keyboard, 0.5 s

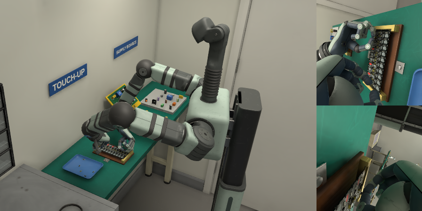R -79 1017 1319, -29 59 -75, 93 0 -36, 0, tips 14 32 90, 16 44 92, 5 37 58, -8 35 51. L -189 972 1277, -32 92 23, -70 -6 -72, 4, tips 14 -27 90, 15 -52 92, 6 -36 62, -8 -34 55. Base. Camera 1049, 4 49 87, 100 -8 0

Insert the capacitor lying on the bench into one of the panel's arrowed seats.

R> f2 w1
